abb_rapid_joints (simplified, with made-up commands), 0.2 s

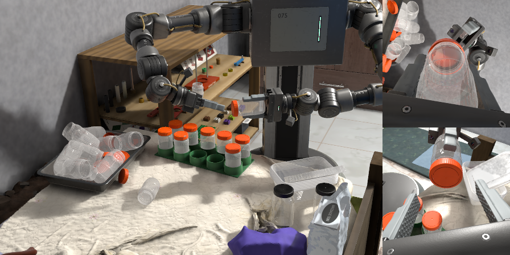R joints 99 65 -118 94 -30 64 -153, 472 -311 283, -17 91 -37, 92 28 27, 76. L joints 61 11 -96 101 11 -9 157, 453 -214 268, 18 -98 0, 12 2 99, 54. Torso joints 497. Base. Camera 1943 -280 923, -90 -7 -44, -6 100 -5
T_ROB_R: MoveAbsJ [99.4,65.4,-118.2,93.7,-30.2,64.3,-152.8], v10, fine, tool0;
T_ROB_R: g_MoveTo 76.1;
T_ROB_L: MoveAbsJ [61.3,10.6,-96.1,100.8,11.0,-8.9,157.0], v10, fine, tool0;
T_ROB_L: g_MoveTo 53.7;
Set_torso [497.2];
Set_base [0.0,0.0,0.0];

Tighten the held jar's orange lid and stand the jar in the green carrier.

T_ROB_R: MoveAbsJ [87.6,66.1,-111.3,91.5,-18.7,70.0,-149.5], v300, fine, tool0;
T_ROB_L: g_MoveTo 44.4;
